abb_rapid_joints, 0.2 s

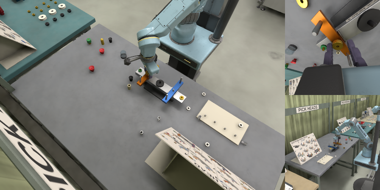R joints -45 34 -52 110 17 61 165, 515 60 93, 0 -1 -100, 42 91 -1, 35. Torso joints 481. Base. Camera 950 381 775, -40 -31 -86, -63 77 1
MoveAbsJ [-45.4,33.7,-52.3,110.4,16.7,61.3,164.9], vmax, fine, tool0;
g_MoveTo 35.1;
Set_torso [480.8];
Set_base [0.0,0.0,0.0];

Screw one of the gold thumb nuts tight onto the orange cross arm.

MoveAbsJ [-45.7,34.1,-53.1,110.3,17.1,61.7,161.6], vmax, fine, tool0;
